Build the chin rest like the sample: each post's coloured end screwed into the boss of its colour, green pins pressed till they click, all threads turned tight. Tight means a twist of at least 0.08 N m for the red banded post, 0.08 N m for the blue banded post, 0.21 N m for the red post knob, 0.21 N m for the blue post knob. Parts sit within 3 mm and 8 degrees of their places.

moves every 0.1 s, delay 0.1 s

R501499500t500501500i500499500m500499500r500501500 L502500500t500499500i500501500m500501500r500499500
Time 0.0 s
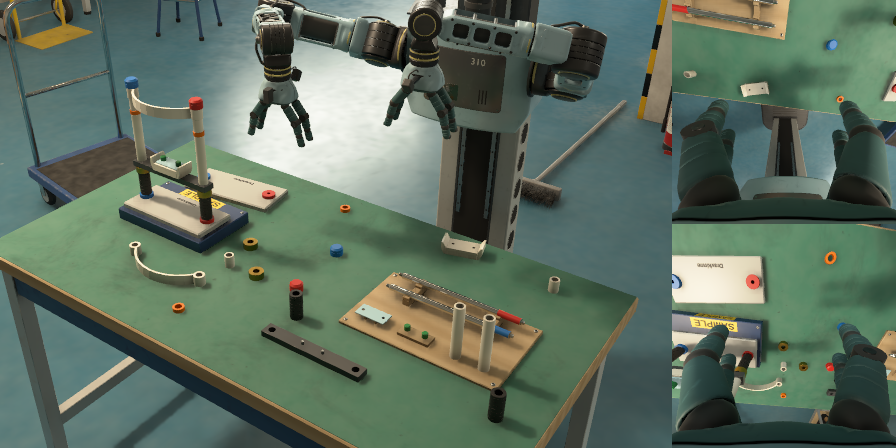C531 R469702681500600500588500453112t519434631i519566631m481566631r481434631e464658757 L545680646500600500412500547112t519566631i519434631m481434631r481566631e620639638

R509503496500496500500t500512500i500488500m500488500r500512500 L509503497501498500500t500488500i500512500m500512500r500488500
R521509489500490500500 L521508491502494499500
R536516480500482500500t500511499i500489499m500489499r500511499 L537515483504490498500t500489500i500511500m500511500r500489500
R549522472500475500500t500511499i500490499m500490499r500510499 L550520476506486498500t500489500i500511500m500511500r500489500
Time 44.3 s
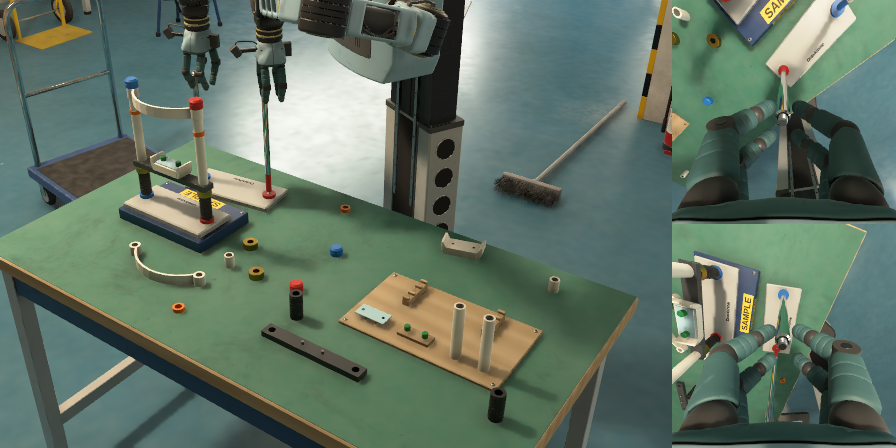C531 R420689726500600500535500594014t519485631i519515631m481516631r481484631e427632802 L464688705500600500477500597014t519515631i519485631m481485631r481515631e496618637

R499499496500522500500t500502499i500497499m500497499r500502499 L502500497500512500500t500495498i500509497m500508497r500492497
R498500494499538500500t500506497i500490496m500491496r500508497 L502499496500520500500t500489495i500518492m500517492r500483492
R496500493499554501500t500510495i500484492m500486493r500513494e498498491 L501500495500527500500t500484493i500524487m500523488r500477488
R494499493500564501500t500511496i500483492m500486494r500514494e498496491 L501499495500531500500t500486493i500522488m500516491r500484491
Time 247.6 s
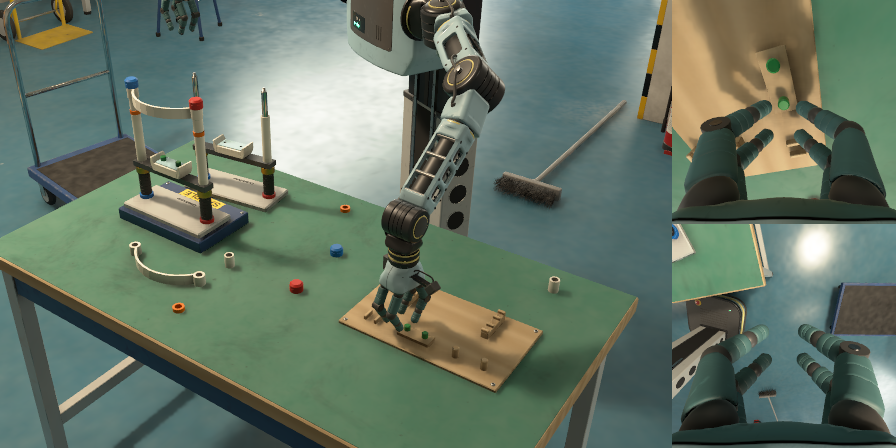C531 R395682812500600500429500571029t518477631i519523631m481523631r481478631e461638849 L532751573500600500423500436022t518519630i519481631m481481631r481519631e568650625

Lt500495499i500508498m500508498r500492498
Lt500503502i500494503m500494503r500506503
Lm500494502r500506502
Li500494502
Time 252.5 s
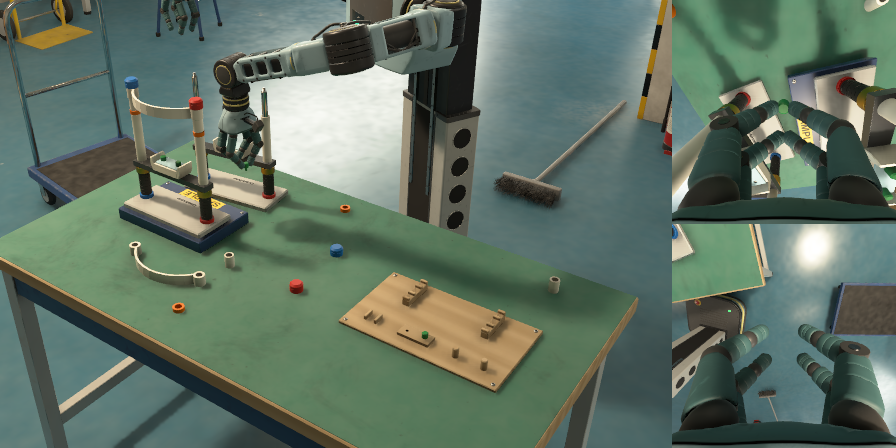C531 R394683813500600500429500571029t518477631i519523631m481523631r481478631e461637850 L444720687501600500425501434007t518511630i519488630m481495628r481506628e507641650

L492481575
L502493560
L505506541
L504511521
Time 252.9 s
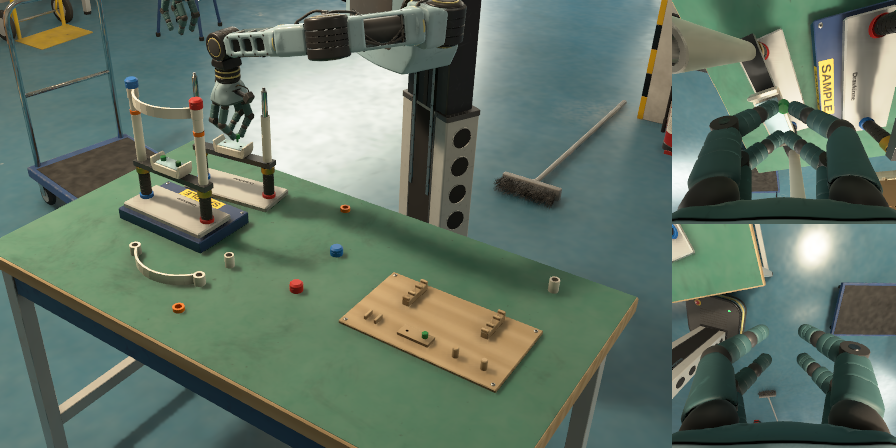C531 R394683813500600500429500571029t518477631i519523631m481523631r481478631e461637850 L439714712501600500425500434007t518511630i519488630m481495628r481506628e497640666

hold
hold
L502500500
hold
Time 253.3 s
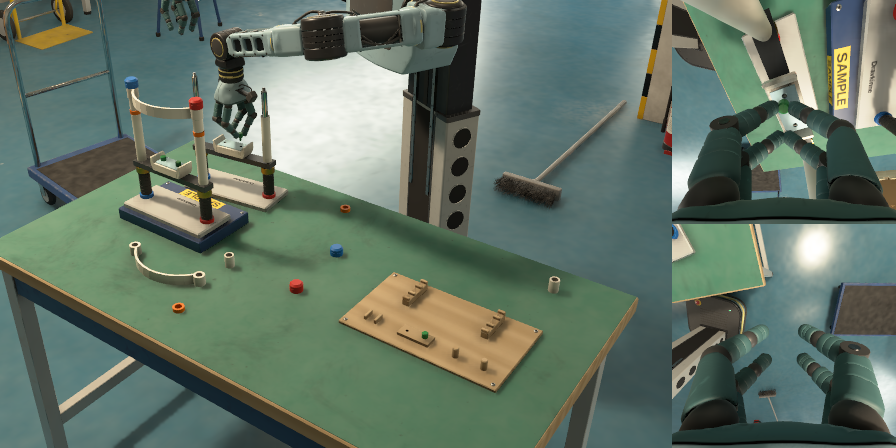C531 R394683812500600500429500571029t518477631i519523631m481523631r481478631e461637849 L439717717500600500425500434007t518511630i519488630m481495628r481506628e496642669

hold
L501503499501499499500
L501507498
L501509498501500499500
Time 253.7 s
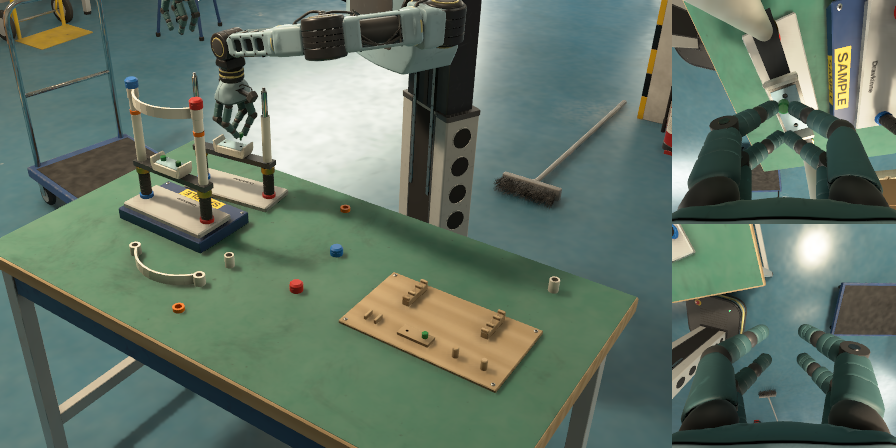C531 R394683813500600500429500571029t518477631i519523631m481523631r481478631e461637850 L439717717500600500425501434007t518511630i519488630m481495628r481506628e496642669

L501508499
Lt500490496i500519491
hold
hold
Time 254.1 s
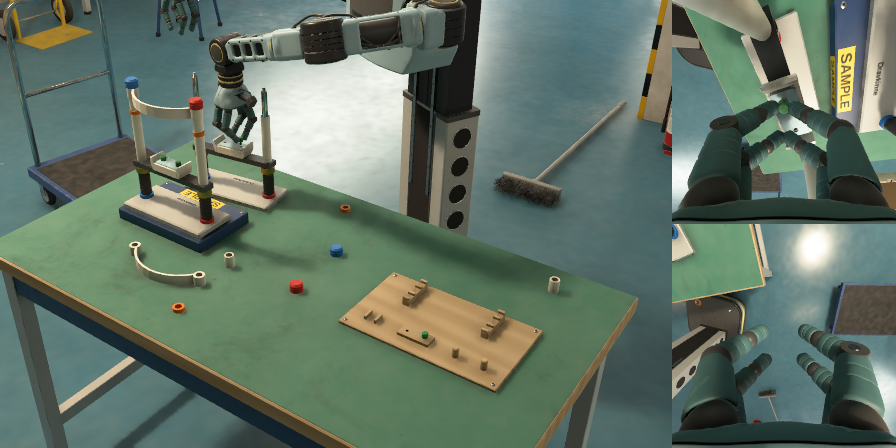C531 R394683812500600500429500571029t518477631i519523631m481523631r481478631e461637850 L439720717501600501425502434007t518511630i519488630m481495628r481506628e496643669

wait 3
L502499499
hold
hold
L502499499
Li500518492m500509496r500491496
hold
hold
L501500500
L501502500500500499500
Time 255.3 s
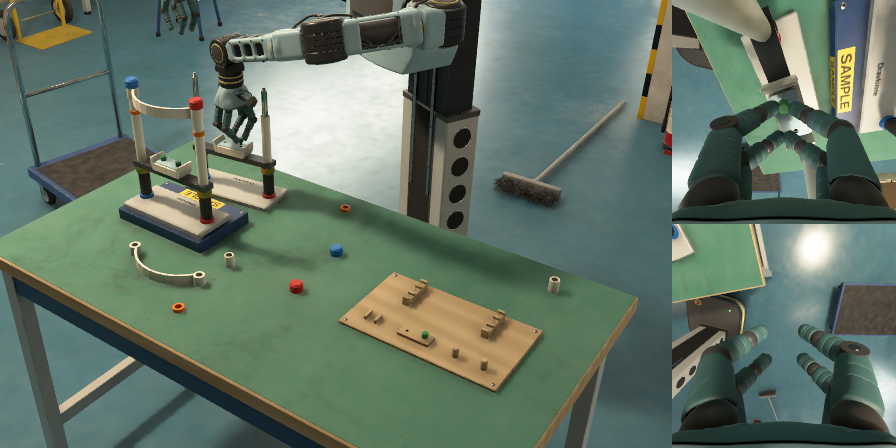C531 R394683812500600500429500571029t518477631i519523631m481523631r481478631e461637850 L439720717501600501425502434007t518511630i519488630m481494628r481506628e496643669

L500503500t501490497r500492496
Li500517492
L501502500
Lt500491496i500516493m500507496r500493497
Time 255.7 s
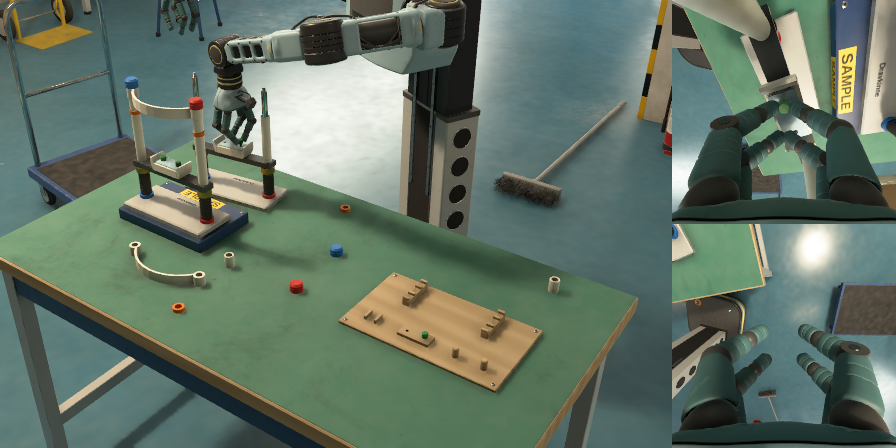C531 R394683813500600500429500571029t518477631i519523631m481523631r481478631e461637850 L439721717502600501425503434007t519512631i519488630m481494628r481506628e496644670

L502501499t500492496i500514493m500506497r500494497
L503501499t500493497i500513494m500505498r500495498
L502501498i500512495m500504498r500496498
Lt500492497i500514494m500506497r500494497
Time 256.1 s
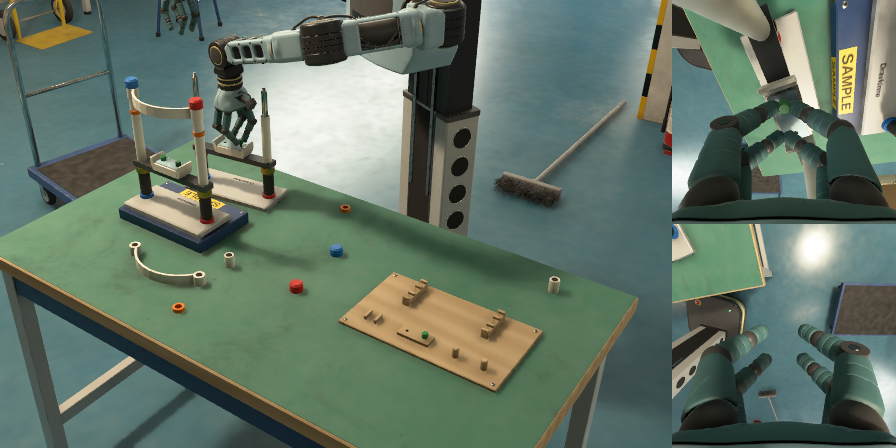C531 R394683812500600500429500571029t518477631i519523631m481523631r481478631e461637850 L439721716502600501425503434007t519512631i519488630m481494628r481506628e496644670

Lt500491497m500507497
hold
L501500500
L502500501
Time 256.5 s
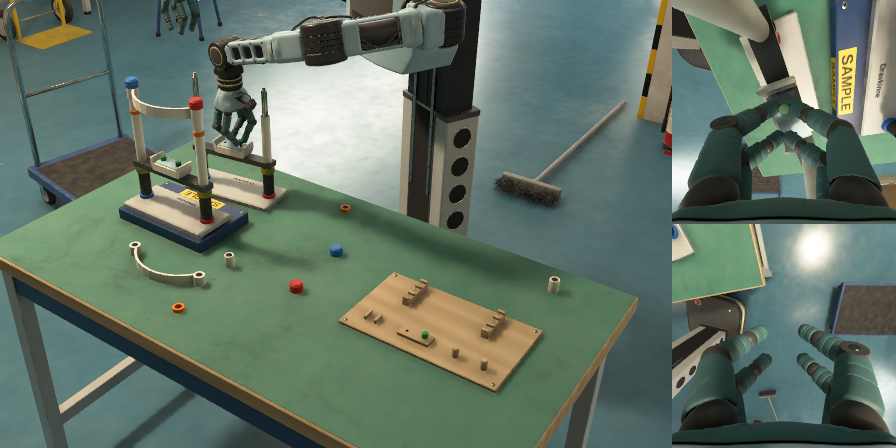C531 R394683813500600500429500571029t518477631i519523631m481523631r481478631e461637850 L439721716502600501425503434007t519512631i519488631m481494628r481506628e496644670

hold
L503499500t499492497m500505497r500495498
L503499499
hold
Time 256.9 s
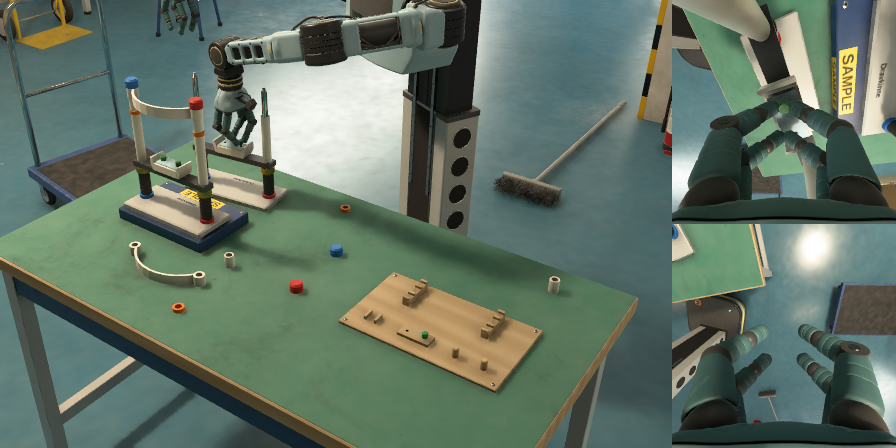C531 R394683812500600500429500571029t518477631i519523631m481523631r481478631e461637850 L439721716502600501425503434007t518512631i519488631m481494628r481506628e496644670

L503500498t500493497i501513494m500505498
L502500498
L501500499
Lt500492497i501514494m500506497r500494497
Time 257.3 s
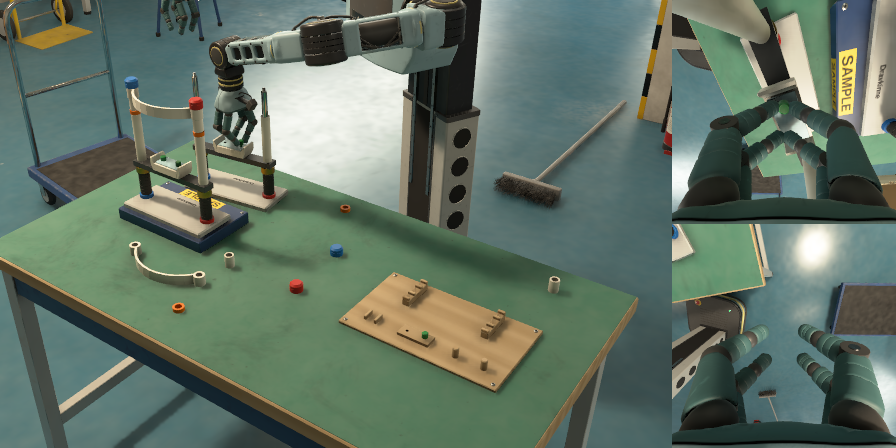C531 R394683812500600500429500571029t518477631i519523631m481523631r481478631e461637850 L440721716502600501425503434008t518512630i519488631m481494628r481506628e496644669

L501500501
Lt500491497i500515493m500507497r500493497
hold
hold
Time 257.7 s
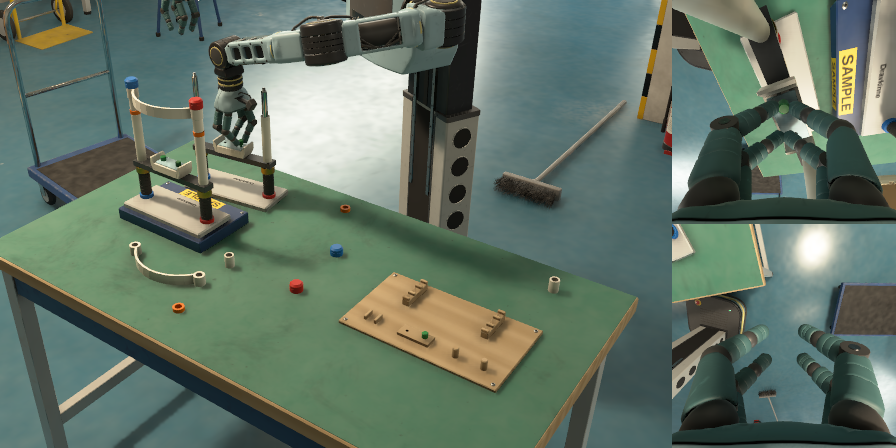C531 R394683813500600500429500571029t518477631i519523631m481523631r481478631e461637850 L439721716502600501425503434007t518512631i519488631m481494628r481506628e496644669

hold
L502501500
hold
L501502499t501492497i500514494m500506497r500495497
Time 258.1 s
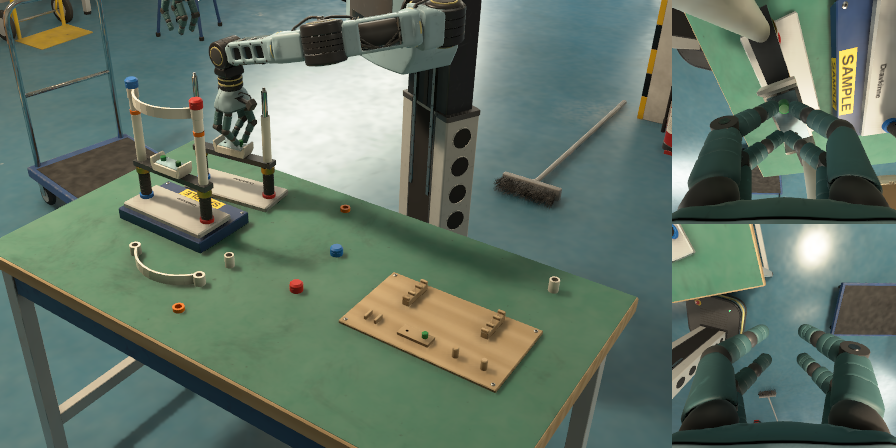C531 R394683812500600500429500571029t518477631i519523631m481523631r481478631e461637850 L439722716502600501425503434007t518512631i519488631m481494628r481506628e496644670

L501502499r500495498
hold
L502502500t500492497
L502501500
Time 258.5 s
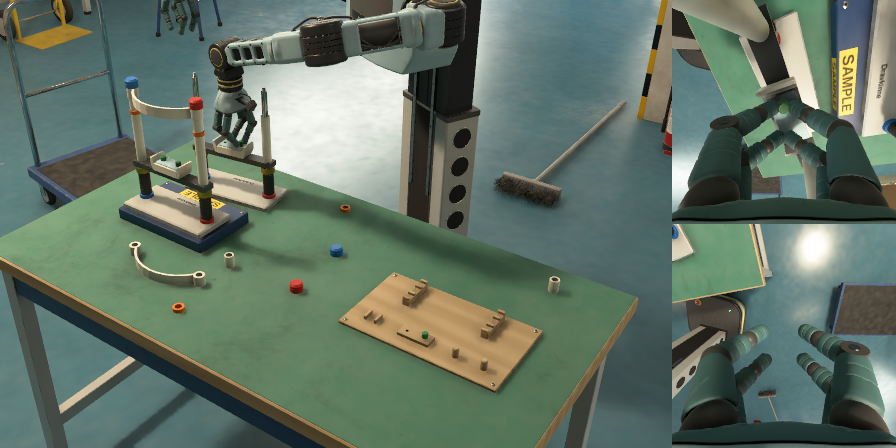C531 R394683813500600500429500571029t518477631i519523631m481523631r481478631e461637850 L439722716502600501425503434007t519512631i519488631m481494628r481507628e496645670

hold
hold
Lt500496499i500507497m500503499r500497499
L502501500t501500500i500501500m500501500r500500499
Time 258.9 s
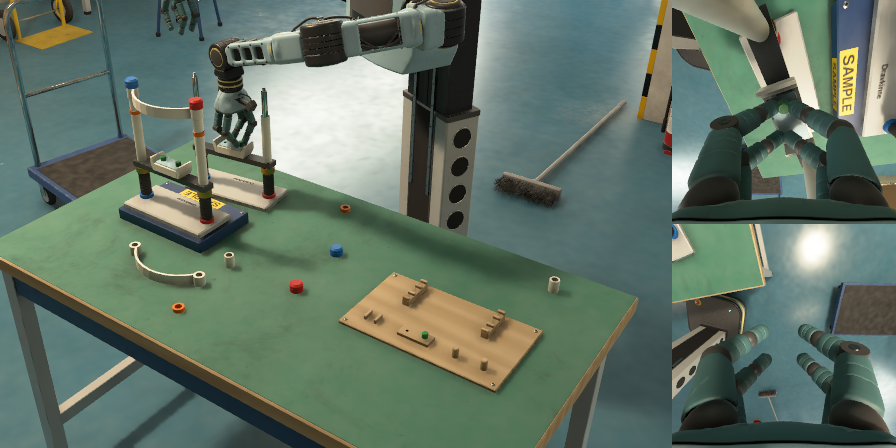C531 R394683812500600500429500571029t518477631i519523631m481523631r481478631e461637850 L439722716502600501425503434008t519511630i519488631m481494628r481507628e496645670

Lt500502500i500498500m500498500r500502500
Lt500504500i500497500m500496500r500504500
L501496499
L501491499499500501500
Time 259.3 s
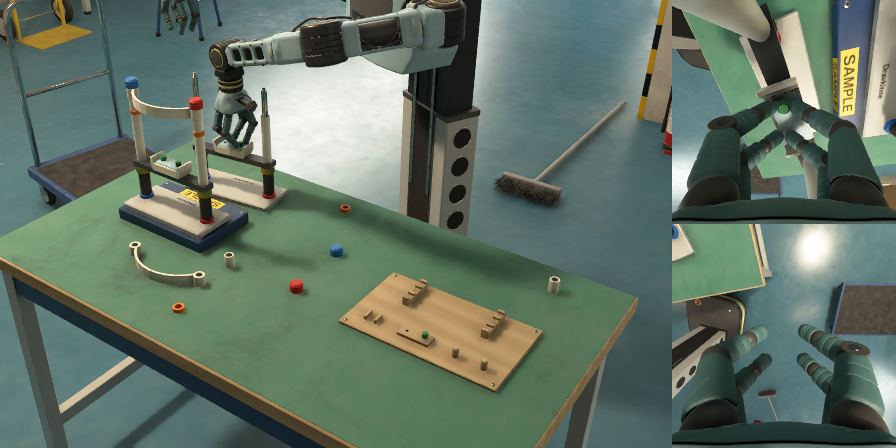C531 R394683813500600500429500571029t518477631i519523631m481523631r481478631e461637850 L440723716502600501425503434013t519514631i519485631m481491628r481509628e496645670

L501487499m500497501r500502501
L502486500499500502500t500501500m500496501r500504501
Li500499500m500495502r500505502
L502494500m500495502
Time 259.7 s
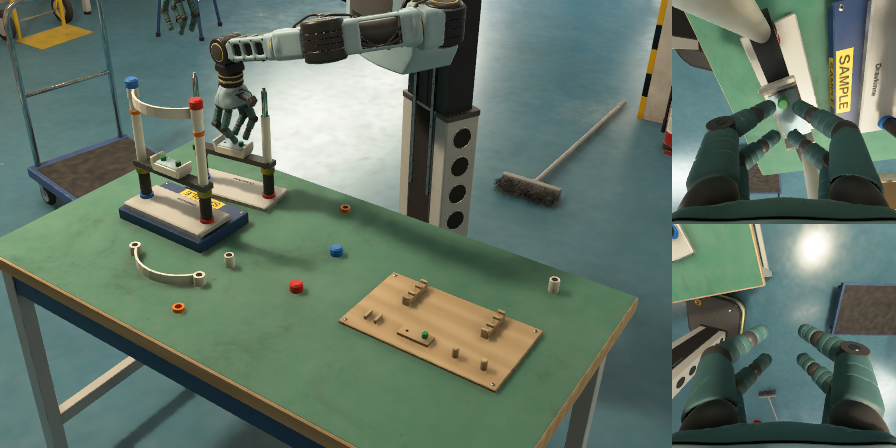C531 R394683812500600500429500571029t518477631i519523631m481523631r481478631e461637850 L439719716501600500425501434016t519516631i519484631m481488629r481513629e496643669

Lr500503501
Lr500502501
hold
Lm500499500
Lt500496500i500505500m500505500r500496500
Lm500505500
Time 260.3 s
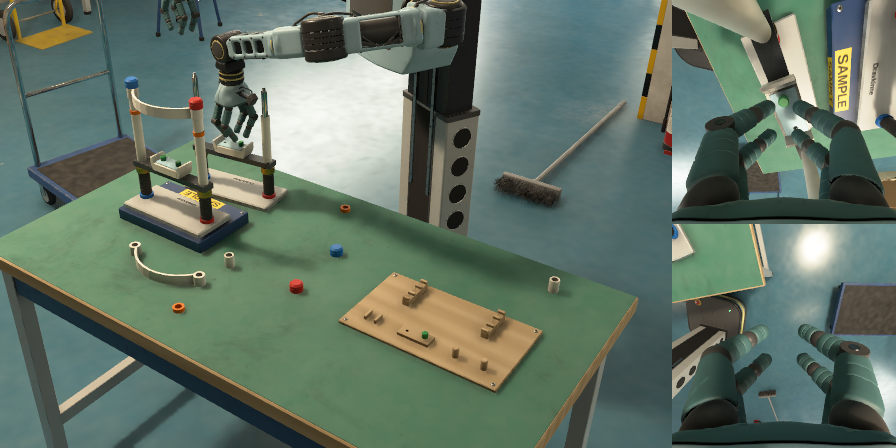C531 R394683812500600500429500571029t518477631i519523631m481523631r481478631e461637850 L440718716501600500425501434017t519516631i519483631m481484631r481516631e496642669

L502501500t500496500i500505500r500495500
Lt500496500i500505500m500505500r500496500
Lt500496500i500505500m500505500r500496500
L501501500t500496500i500505500m500505500r500496500
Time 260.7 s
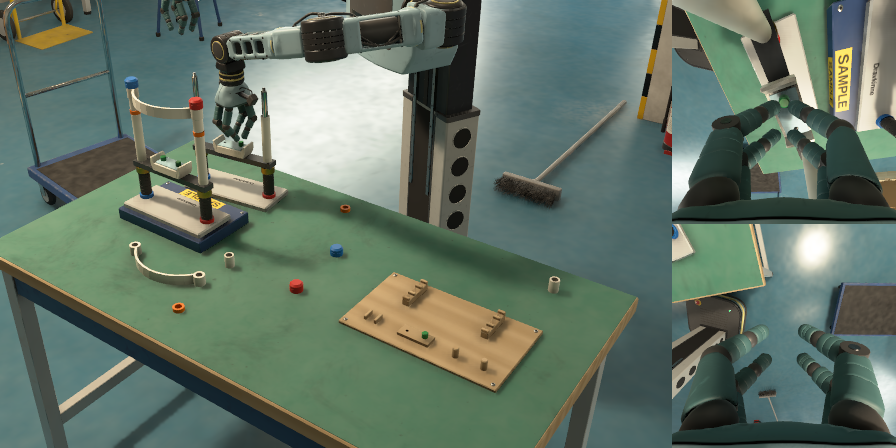C531 R394683812500600500429500571029t518477631i519523631m481523631r481478631e461637850 L440719716501600500425501434005t519511631i519489631m481490631r481511631e496642669

L501502499t500496500i500505500m500505500r500496500
L501504499t500496500i500504500r500496500
L502505499t500499500i500502500m500501500r500499500
L502506500t500493497i500512495m500512495r500489495
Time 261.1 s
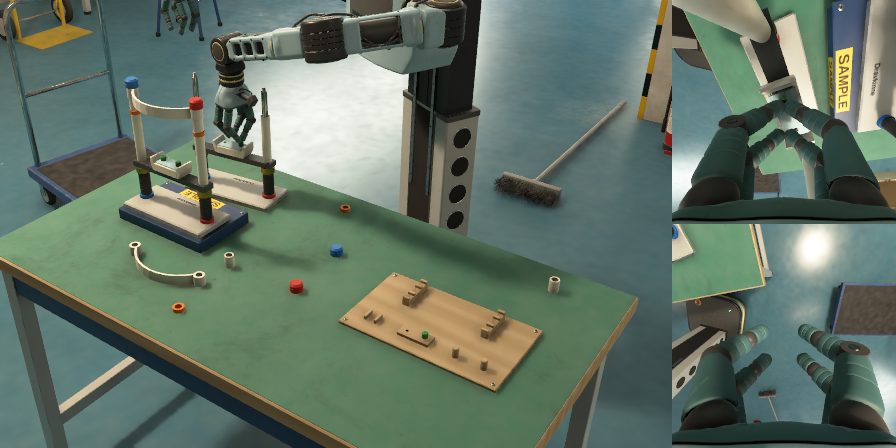C531 R394683813500600500429500571029t518477631i519523631m481523631r481478631e461637850 L439719716501600500425501434000t519507631i519493631m481494631r481508631e496643669

L502508500
L501509499500500501500t500484491i500524485m500524485r500476486
L501509499t500476485i500534474m500534474r500465475
Li500535473m500534473r500465474
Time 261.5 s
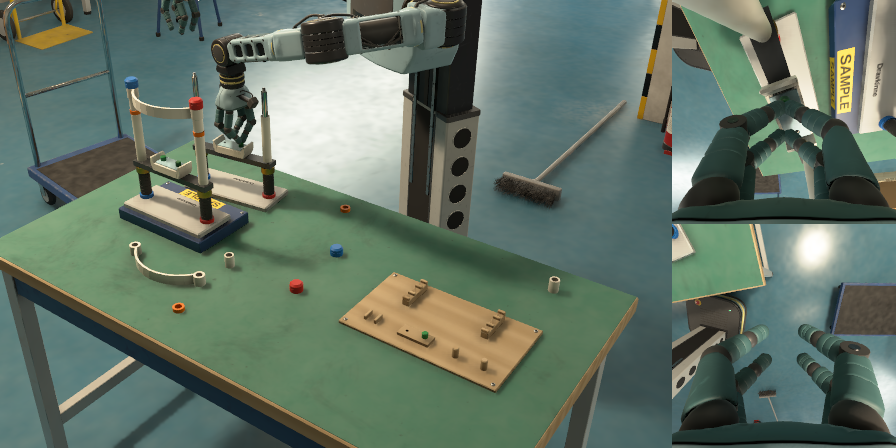C531 R395682813500600500429500571029t518477631i519523631m481523631r481478631e461637849 L440721717500600500425500434000t519507631i519495631m481496631r481506631e496644669

Lt500475485
hold
L500500499500500500500
hold
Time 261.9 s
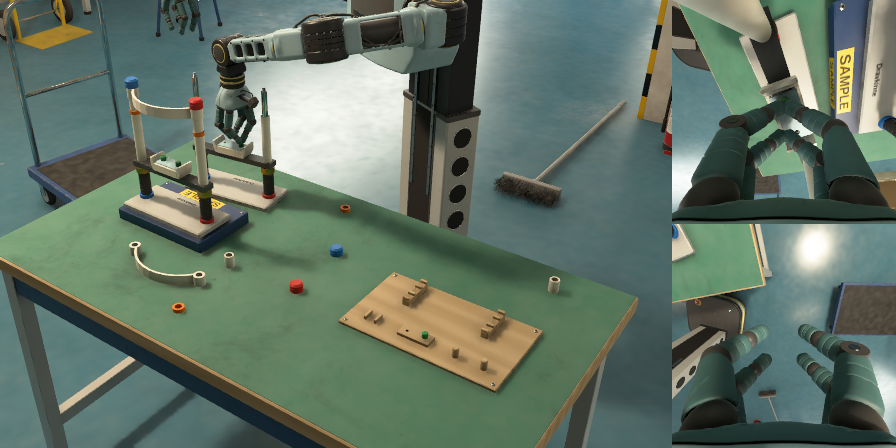C531 R395683813500600500429500571029t518477631i519523631m481523631r481478631e461637849 L440721717500600499425500434000t519507631i519495631m481496631r481506630e496644670

hold
hold
hold
hold
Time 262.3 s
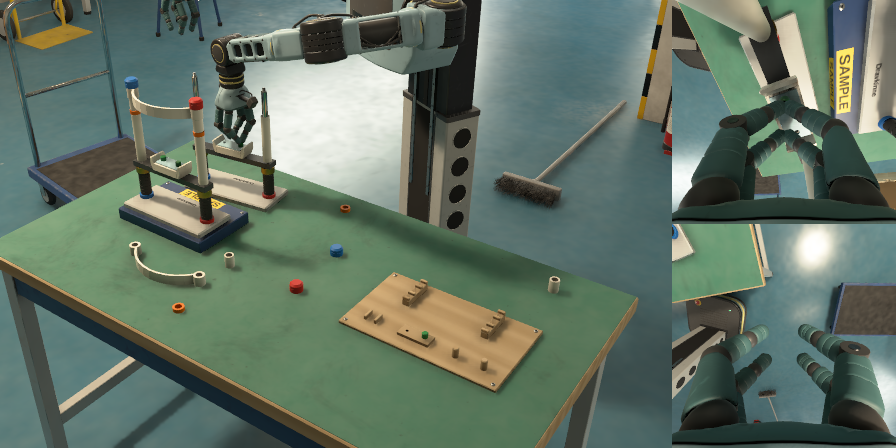C531 R394683812500600500429500571029t518477631i519523631m481523631r481478631e461637849 L439721717501600499425500434000t519507631i519495631m481496631r481506630e496644670

L502501499t500476485i500534474m500533474r500467475
Lt500486491i500523485m500522485r500478485
Lt500503498i500500497m500499497r500500497
Lt500514500i500485500m500483500r500515500
Lt500515501i500482501m500483501r500516501
L501498499t500511502i500485502
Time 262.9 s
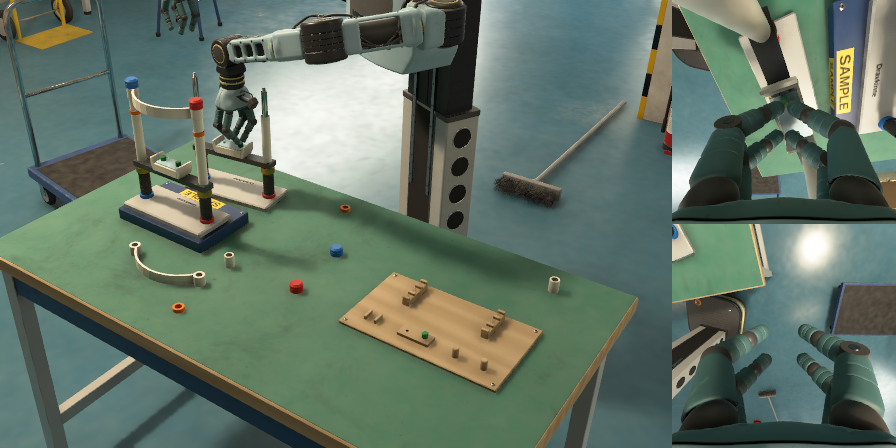C531 R394683812500600500429500571029t518477631i519523631m481523631r481478631e461637850 L440721716500600499425500434009t519514630i519489630m481488630r481512630e496644669

L502484500
L502467500
L502447500
L502432499
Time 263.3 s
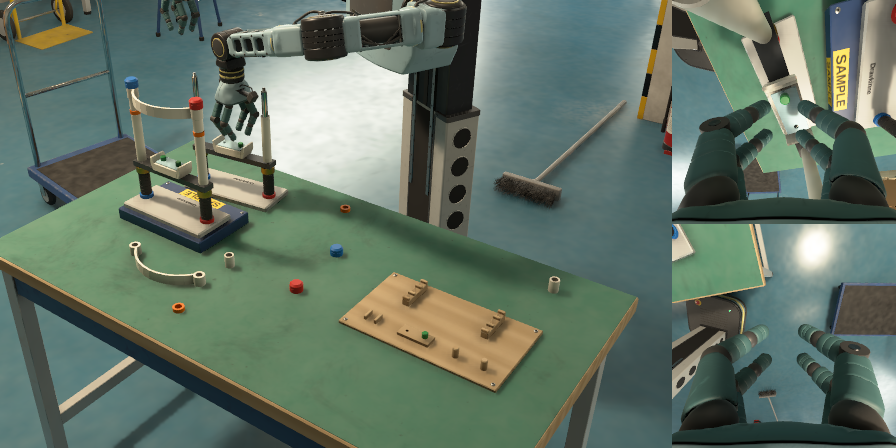C531 R394683813500600500429500571029t518477631i519523631m481523631r481478631e461637850 L440715716500600499425500434027t519522631i519478631m481479631r481522631e496641669

L502422499
L503417498500499500500
L505415497501498500500
L510419492500496500500
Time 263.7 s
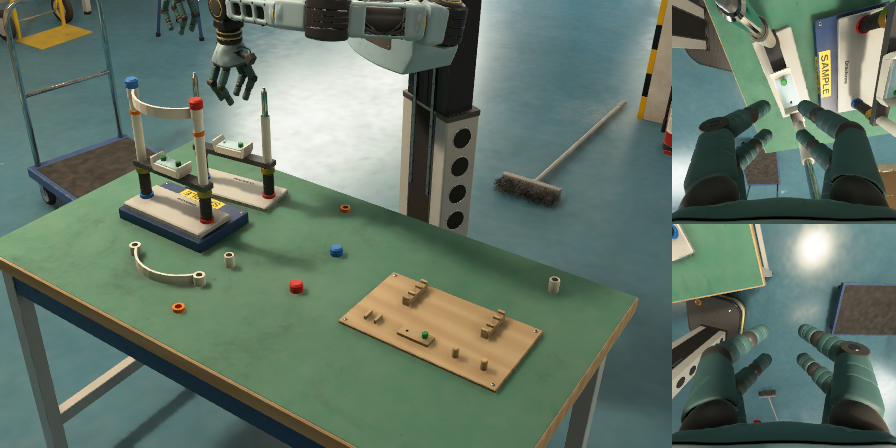C531 R394683812500600500429500571029t518477631i519523631m481523631r481478631e461637850 L440690716500600499425499434027t519522631i519478631m481479631r481522631e498630666

L526439478500487499500
L543464462500477499500
L556491449501469499500
L561508444501466499500
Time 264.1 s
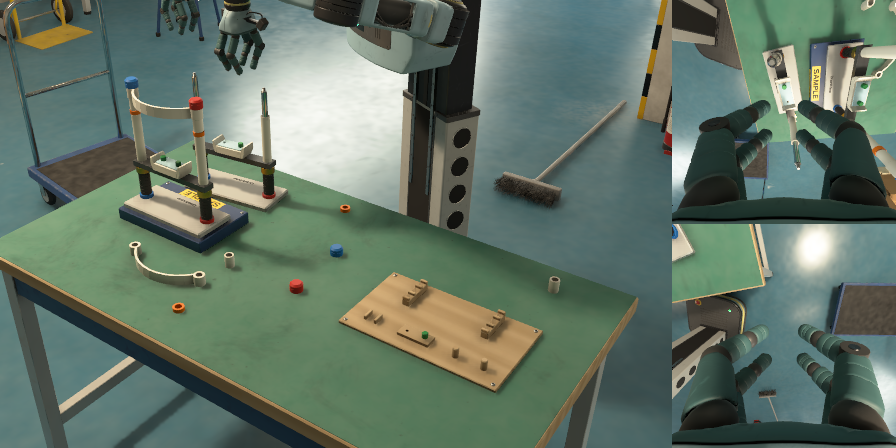C531 R394683813500600500429500571029t518477631i519523631m481523631r481478631e461637849 L448671709499600500437499423027t519522631i519478631m481479631r481522631e504620660

L563520443501465499500
L562526445500464499500
L562530446500464498500e564510455
L561531446500464498500
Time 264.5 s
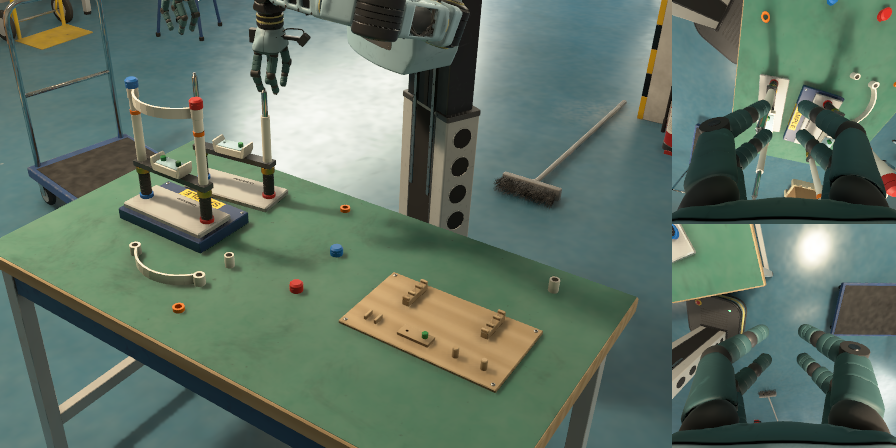C531 R395682812500600500429500571029t518477631i519523631m481523631r481478631e461637849 L467677690498600500472500404027t519522631i519478631m481479631r481522631e522620640

L561532446501464498500
L561532446501464499500
L561533446500464499500
L561533446500464499500
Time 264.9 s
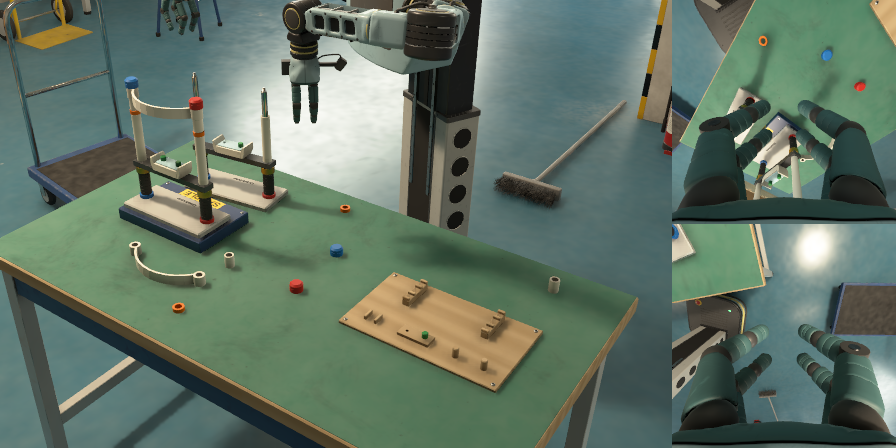C531 R394683812500600500429500571029t518477631i519523631m481523631r481478631e461637850 L486688672499600501512501401027t519522631i519478631m481479631r481522631e546626627

L561533446500464499500
L562533447500464498500
L562533447500464498500
L561533447500464498500
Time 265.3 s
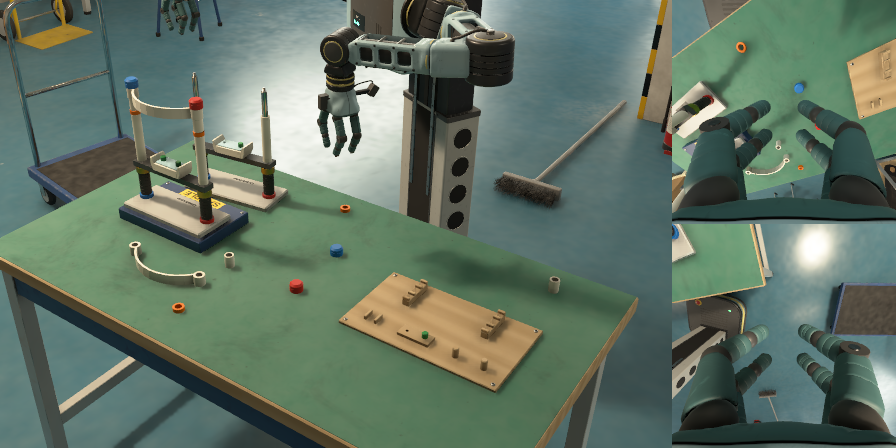C531 R395682812500600500429500571029t518477631i519523631m481523631r481478631e461637849 L505698654499600501550502413027t519522631i519478631m481479631r481522631e574637625

L561533446499464499500e573528537
L561534446499464499500e562523540
L561533446499465499500e553520541
L562534446500465499500e543513539
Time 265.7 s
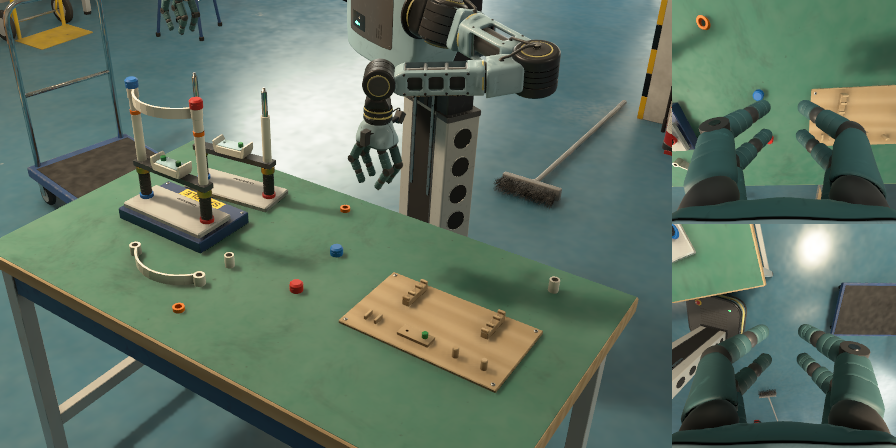C531 R395682812500600500429500571029t518477631i519523631m481523631r481478631e461637849 L524709636498600501580502440027t519522631i519478631m481479631r481522631e599646636

L562533446500464499500e534510535
L562533446499464499500e526508530
L562533446499464498500e518508523
L562533446499464498500e512505516
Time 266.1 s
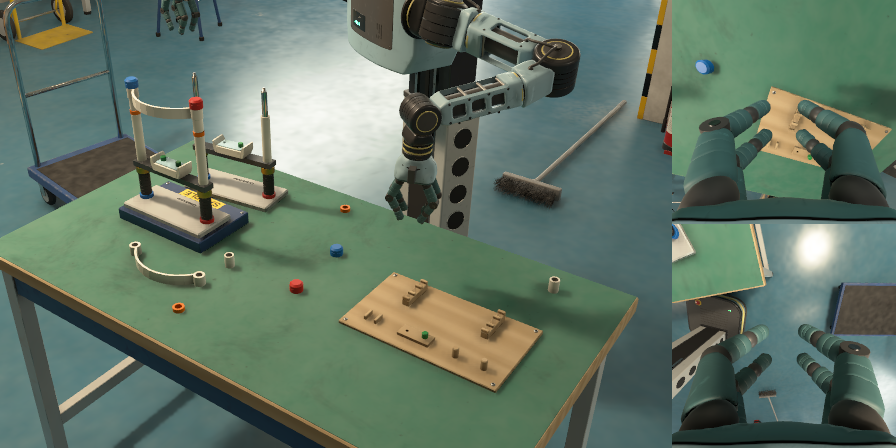C531 R395682812500600500429500571029t518477631i519523631m481523631r481478631e461637849 L543719618498600502597502476027t519522631i519478631m481479631r481522631e612650647

L562533446499464499500e506507510
L562533446499464499500e501506503
L562533446499464499500e496505496
L561532447499465499500e491507490
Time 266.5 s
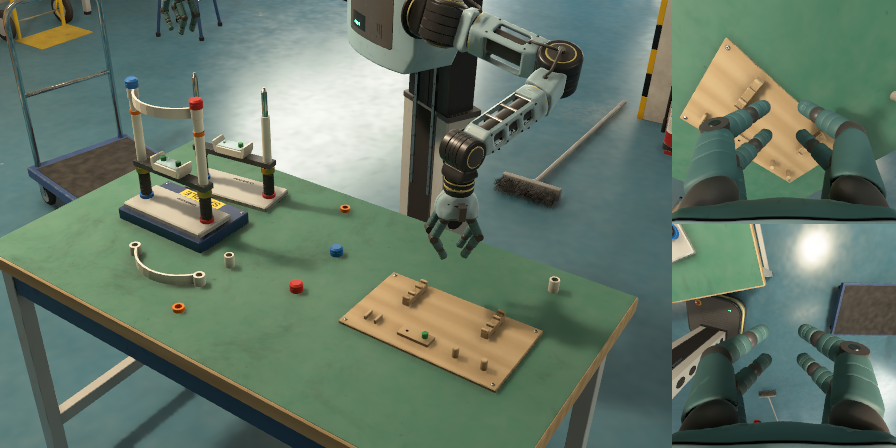C531 R395682812500600500429500571029t518477631i519523631m481523631r481478631e461637849 L562730600498600502599501516027t519522631i519478631m481479631r481522631e614653651

L557530451499467499500e488506487
L552527456499470498500e485507485
L546524461499474498500
L540520466499477498500
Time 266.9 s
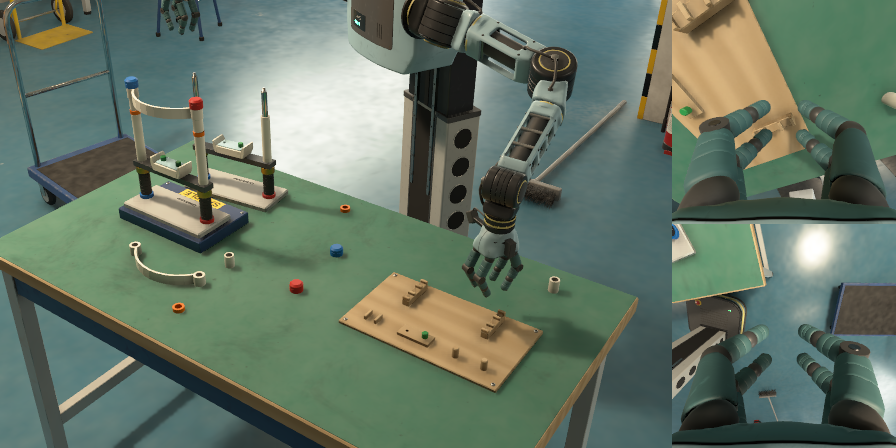C531 R395682812500600500429500571029t518477631i519523631m481523631r481478631e461637849 L579740584498600502587500550027t519522631i519478631m481479631r481522631e611655648

L528513476498484499500
L517506487
hold
hold
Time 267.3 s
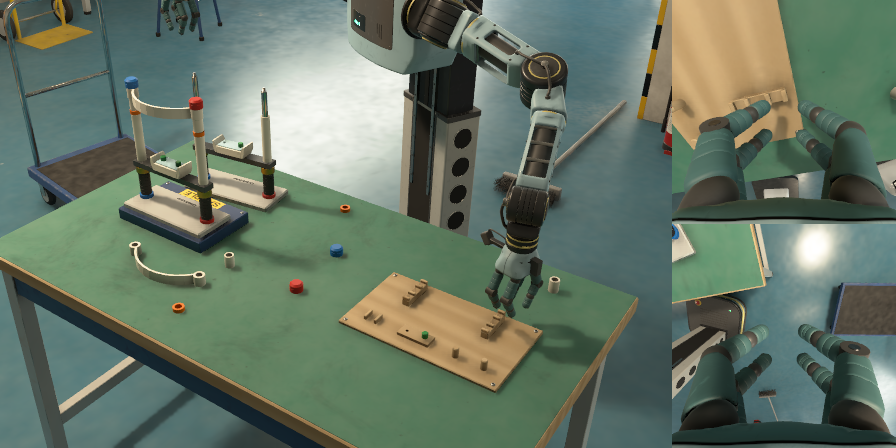C531 R395682812500600500429500571029t518477631i519523631m481523631r481478631e461637849 L587744577499600501577500564027t519522631i519478631m481479631r481522631e606656643

hold
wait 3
L500500501
hold
hold
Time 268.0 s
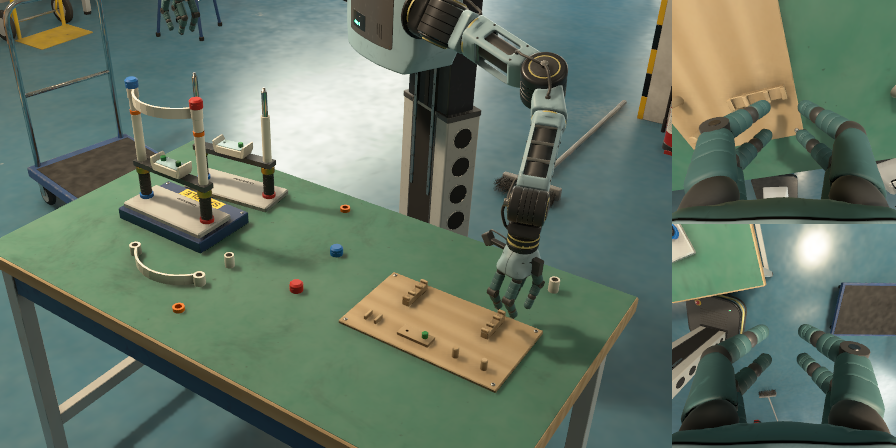C531 R395682812500600500429500571029t518477631i519523631m481523631r481478631e461637849 L588744576499600500577500564027t519522631i519478631m481479631r481522631e606656643

hold
hold
B507499500
B519498500
B532496499
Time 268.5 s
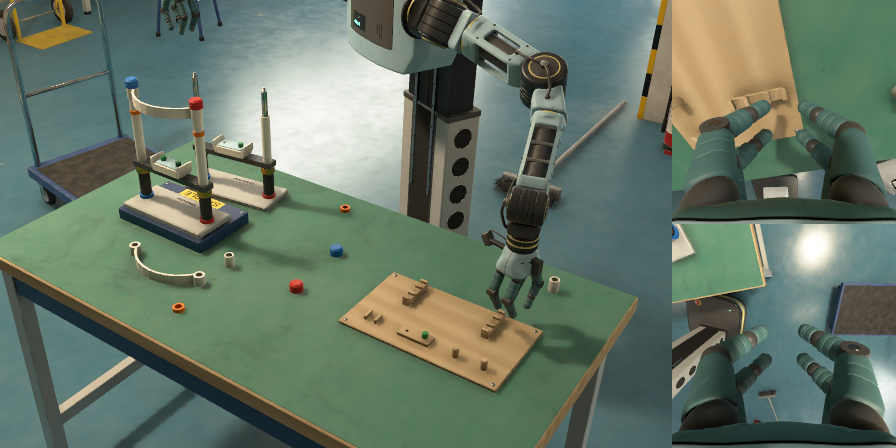C531 R394682812500600500429500571029t518477631i519523631m481523631r481478631e460637849 L587744576499600500577501564027t519522631i519478631m481479631r481522631e605656642

B542495499
B550494499
B554494499
B553494499
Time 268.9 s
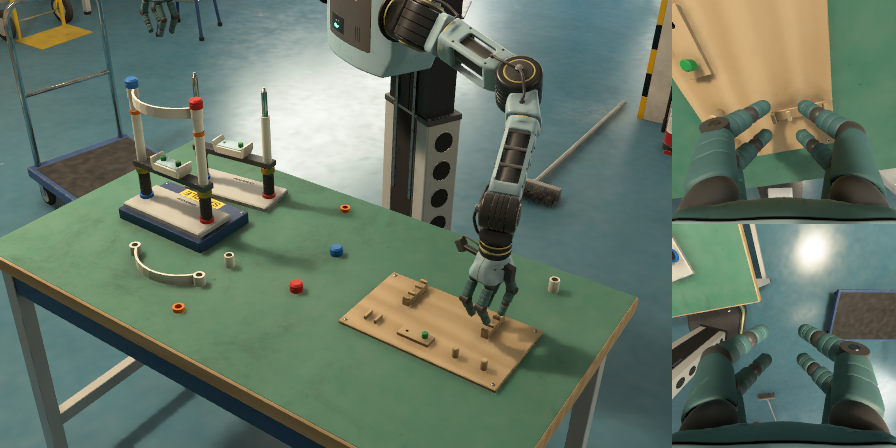C531 R378682806500600500430500571029t518477631i519523631m481523631r481478631e444637843 L571744570499600500577501564027t519522631i519478631m481479631r481522631e589656636

B548495500
B540495500
B529496499
B517498499
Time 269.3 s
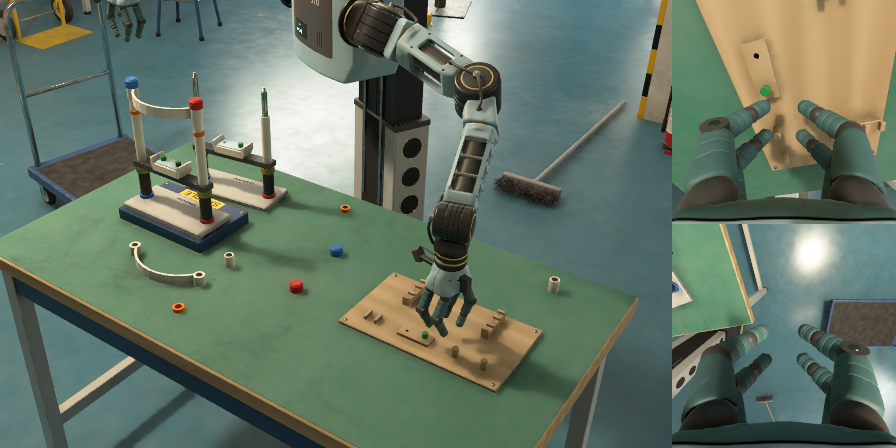C531 R358683798500600500430500571029t518477631i519523631m481523631r481478631e425637836 L551745562499600500577500564027t519522631i519478631m481479631r481522631e569656628

hold
hold
hold
hold
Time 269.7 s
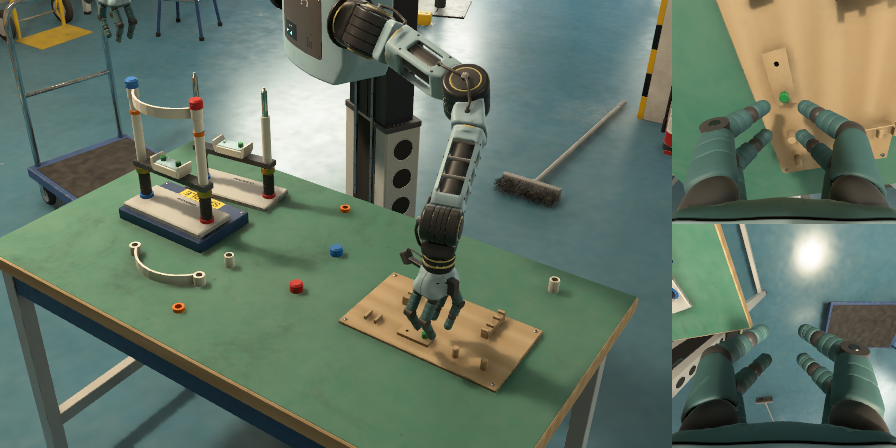C531 R355682797500600500430500571029t518477631i519523631m481523631r481478631e422637834 L547744561499600500577500564027t519522631i519478631m481479631r481522631e565656627

hold
hold
hold
hold
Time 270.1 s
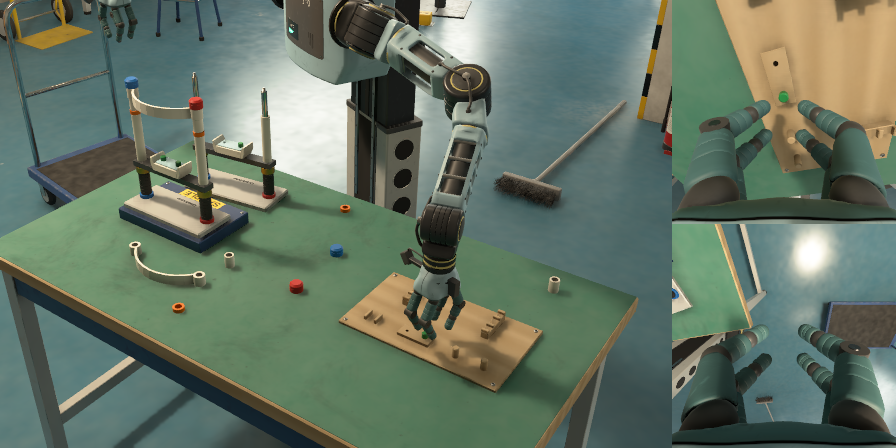C531 R355683797500600500430500571029t518477631i519523631m481523631r481478631e421637834 L547745560499600500577500564027t519522631i519478631m481479631r481522631e565656627

L501490501
L500483500
L500488500
L501499500500501499500
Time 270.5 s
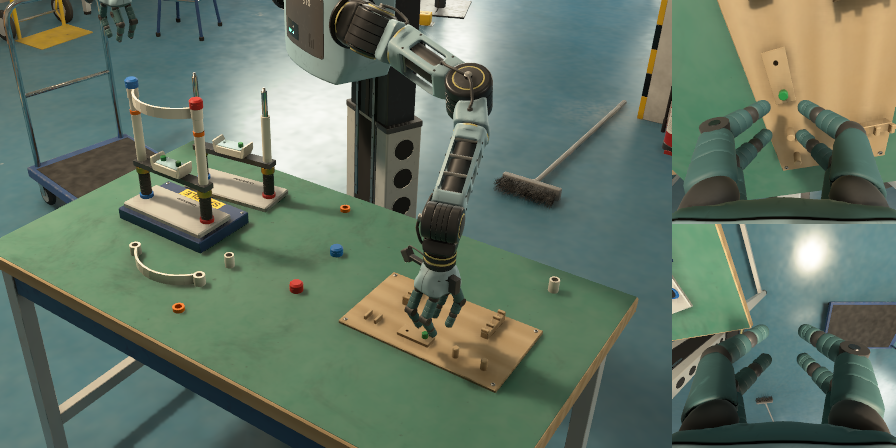C531 R355682797500600500430500571029t518477631i519523631m481523631r481478631e421637834 L547742560499600500577501564027t519522631i519478631m481479631r481522631e566655627

L501505500
hold
hold
hold
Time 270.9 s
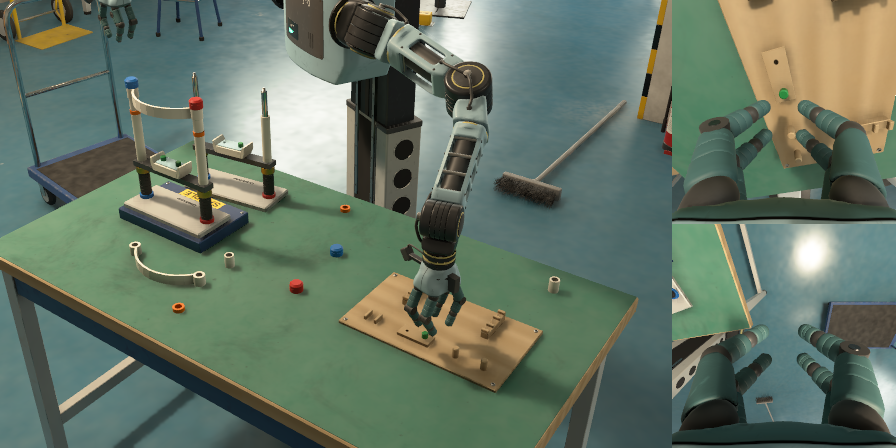C531 R355682797500600500430500571029t518477631i519523631m481523631r481478631e421637834 L547742560500600500578500563027t519522631i519478631m481479631r481522631e566655627

hold
L500509501t500497499i500503499m500503499r500498499
L500518501t500493498i500510497m500510497r500491498
L501523501t500497499i500504499m500504499r500497499e481483480
L501523500t500494498i500510497m500510497r500490497e471472473
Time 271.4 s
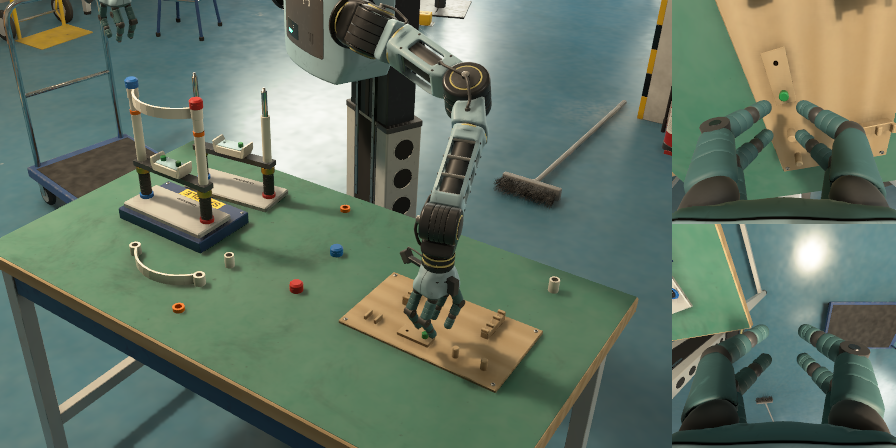C531 R355682797500600500430500571029t518477631i519523631m481523631r481478631e421637834 L547745560500600500578500563022t519519630i519481630m481482630r481520630e564655626

L501519501t500500501i500500501m500500501r500499501e471474475
Lt500503502i500496502m500496502r500503502e481487486
hold
hold
